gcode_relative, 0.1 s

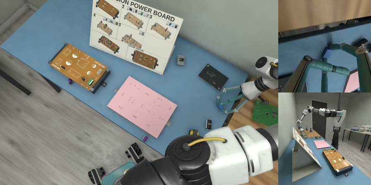R 120 -608 8, 9 46 -88, 15 87 47, 51, tips 0 54 154, 20 10 200, -17 10 201. Base. Camera 93 -88 983, 28 -20 -94, -52 -85 3

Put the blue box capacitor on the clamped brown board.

G91 G1 X0.6 Y0.1 Z2.3 A0.0 B0.0 C0.0 S35.8
